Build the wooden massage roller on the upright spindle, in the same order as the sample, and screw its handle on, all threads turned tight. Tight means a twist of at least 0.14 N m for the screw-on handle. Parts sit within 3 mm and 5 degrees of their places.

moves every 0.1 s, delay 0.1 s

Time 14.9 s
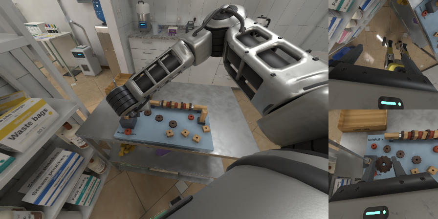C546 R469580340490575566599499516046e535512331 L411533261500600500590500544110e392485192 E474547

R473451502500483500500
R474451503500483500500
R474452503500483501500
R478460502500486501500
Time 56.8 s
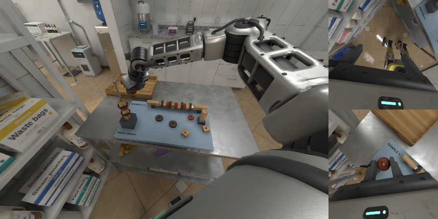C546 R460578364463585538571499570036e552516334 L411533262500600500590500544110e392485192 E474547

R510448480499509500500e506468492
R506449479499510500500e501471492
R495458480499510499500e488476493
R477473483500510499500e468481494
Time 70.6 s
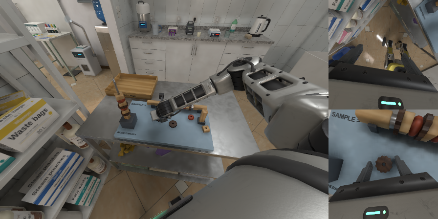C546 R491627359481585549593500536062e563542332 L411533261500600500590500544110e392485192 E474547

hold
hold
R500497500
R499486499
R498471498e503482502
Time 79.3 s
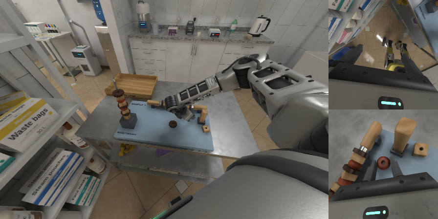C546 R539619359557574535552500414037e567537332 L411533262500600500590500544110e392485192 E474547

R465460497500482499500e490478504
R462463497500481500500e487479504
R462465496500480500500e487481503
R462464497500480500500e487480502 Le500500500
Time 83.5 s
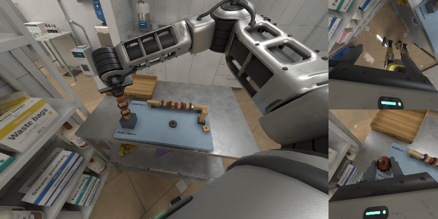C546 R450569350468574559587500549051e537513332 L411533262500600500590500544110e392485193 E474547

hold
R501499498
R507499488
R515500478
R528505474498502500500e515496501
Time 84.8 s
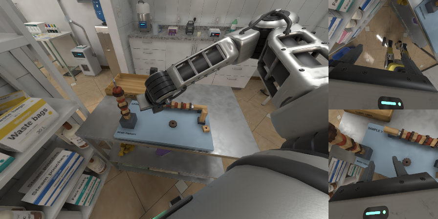C546 R489585339479583552593500537051e565518332 L411533261500600500590500544110e392485193 E474547

R551527499494506498500
R551526499494506498500
R551527499494506498500
R551526499494506498500
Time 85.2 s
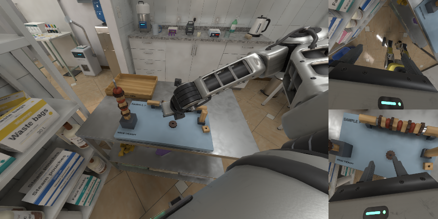C546 R511597338486588546596500528051e585524325 L411533262500600500590500544110e391485192 E474547

R552526499494506498500
R551526499495506498500
R551526500495506499500e536512460
R551526500494506499500
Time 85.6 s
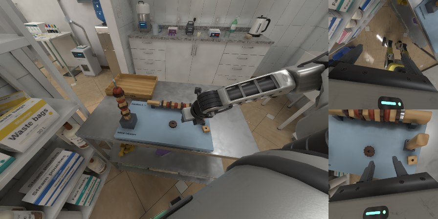C546 R532608338492591540598500520051e603530311 L411533261500600500590500544110e391485193 E474547

R550525499494506499500
R542521499495505499500
R532517499496504499500
R518509500
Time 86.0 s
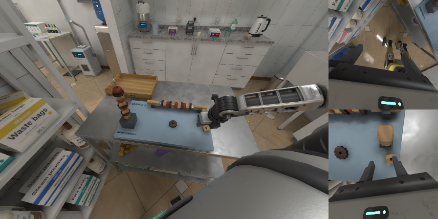C546 R554618338496595532599500511051e615532294 L411532261500600500590500544110e392485193 E474547

hold
hold
hold
hold
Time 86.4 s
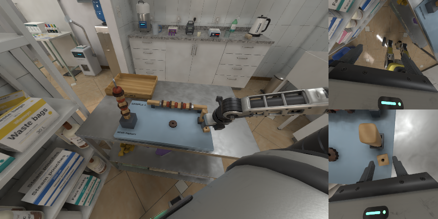C546 R557620337497595531600500510051e616532293 L411533261500600500590500544110e392485193 E474547

hold
R499500500
hold
hold
R500500500
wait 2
R499506502500501500500
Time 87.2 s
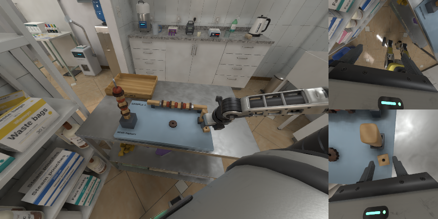C546 R557620337497595531600500510051e615532294 L411533261500600500590500544110e392485193 E474547

R499512504
R499516504
R500516502
R500512500
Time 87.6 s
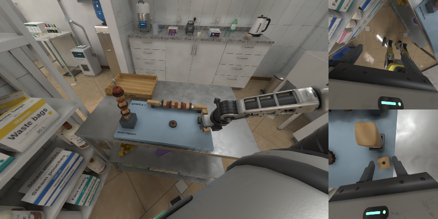C546 R557626339498595531600500509051e613532298 L411533261500600500590500544110e392485192 E474547

hold
R500501501
R500500501
R500500500500500500471
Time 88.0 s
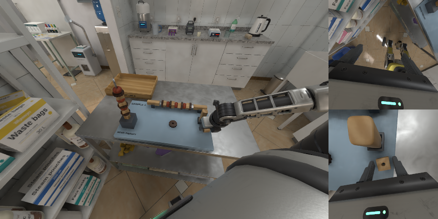C546 R557627339498595531600500509051e612533299 L411533261500600500590500544110e392485193 E474547

hold
R500500500
hold
R499493500
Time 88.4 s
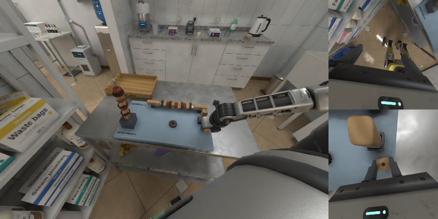C546 R557627339498595531600500509033e612533299 L411533261500600500590500544110e392485193 E474547

R497479500
R488468500500499500500
R473462500500497500500
R460462501500495500500
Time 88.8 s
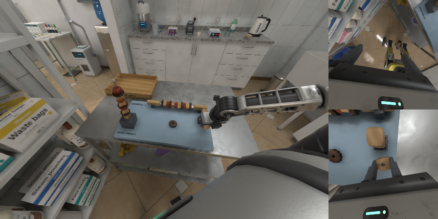C546 R551615339497595531599500511033e613532298 L411532262500600500590500544110e392485193 E474547

R454463501500495500500
R453465501500495500500
R453466501500494500500
R453466500499494500500
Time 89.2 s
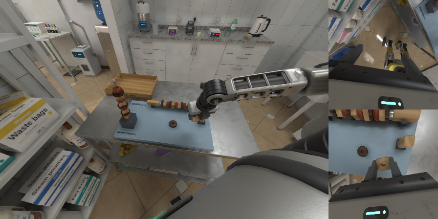C546 R534602339495595531598500518033e607530307 L411533261500600500590500544110e392485193 E474547

R453465500500495500500
R453465501500495500500
R453466501500495500500
R453466501500495501500
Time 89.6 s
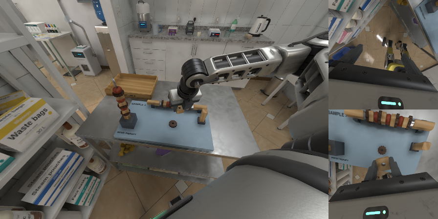C546 R514587339493595530597499525033e592525321 L411533261500600500590500544110e392485193 E474547

R453465501500494501500
R453465501500494500500
R452465500500495500500
R453466500500495500500
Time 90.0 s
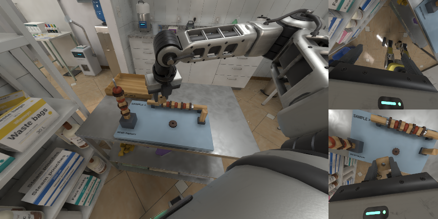C546 R494572340490595529594499533033e573517330 L411532261500600500590500544110e392485193 E474547

R453466501500495500500
R453466502500494501500
R452467502500494501500
R452473507501495500500
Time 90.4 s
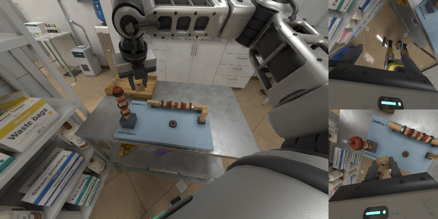C546 R474558340488595528591500541033e554510332 L411533261500600500590500544110e392485193 E474547

R450482516501495500500
R454492521500495501500
R463499522500496501500
R476501517501497501500
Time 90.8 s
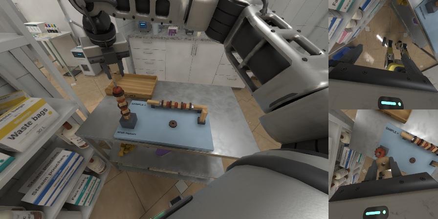C546 R452551347486595526588500548033e532508329 L411533261500600500590500544110e392485192 E474547

R490501508
hold
R501501501
hold
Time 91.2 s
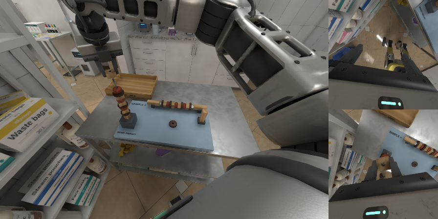C546 R449551349485595527587500549033e529508329 L411532261500600500590500544110e392485193 E474547

R500502501
R501505500
R501510500
R501515501e502503502
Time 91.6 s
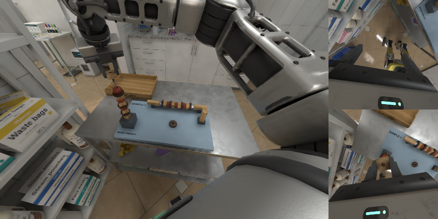C546 R450553349485595527587500549033e529509329 L411532261500600500590500544110e392485193 E474547

R500521501
R500528500
R500526499
R500514500
